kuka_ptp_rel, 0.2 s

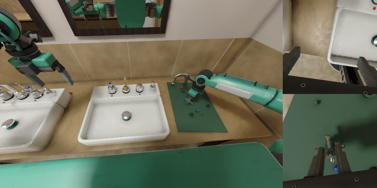R joints 67 69 -80 111 77 -82 5, 509 -388 73, 0 -1 -100, 61 -80 1, 21. L joints 102 68 -77 121 -73 108 -123, 446 332 351, 0 1 -100, 0 -100 -1, 110. Torso joints 643. Base. Camera 131 -6 629, 63 -5 -77, -8 -100 0

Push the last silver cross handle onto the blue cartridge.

R: PTP_REL {A1 2.21, A2 -0.50, A3 1.73, A4 1.29, A5 1.90, A6 -3.59, A7 1.24}
R: GRIP(0.0)
